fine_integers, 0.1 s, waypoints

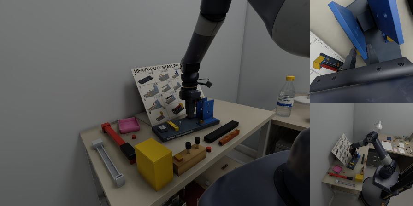R 569 -91 43, 0 0 -100, -99 13 0, 31. Camera 23 268 318, 90 -31 -31, -35 -93 -8
56885,-9076,4349,20726,-23607,21,3062

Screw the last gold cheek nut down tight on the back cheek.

56936,-9075,4390,25497,-18385,-40,176
